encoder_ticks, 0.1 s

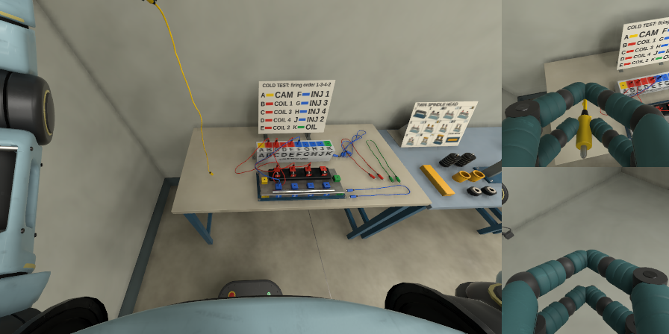R joints 43 71 -1 136 28 -10 105, 396 -173 1714, 51 60 61, -1 -71 70, 0, tips 19 -3 129, 19 6 130, -19 5 130, -19 -5 130. L joints 105 18 -38 58 51 -105 104, 634 187 1592, 65 -13 -74, -20 -98 0, 0, tips 19 5 131, 19 -6 131, -19 -13 132, -19 11 132. Torso joints 936. Base. Head -2 52. Camera 129 -5 1629, 61 -2 -79, -4 -100 0
2538,2854,2033,3598,2364,1933,3241,0,19,-3,129,19,6,130,-19,5,130,-19,-5,130,3241,2254,1617,2713,2631,854,3229,0,19,5,131,19,-6,131,-19,-13,132,-19,11,132,936,0,0,2048,2025,2641

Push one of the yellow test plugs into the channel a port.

2539,2854,2033,3599,2364,1933,3241,0,19,22,111,19,-34,97,-19,-34,96,-19,34,96,3240,2255,1617,2714,2632,854,3229,0,19,-6,125,19,13,122,-19,7,122,-19,-8,122,936,0,0,2048,2026,2641
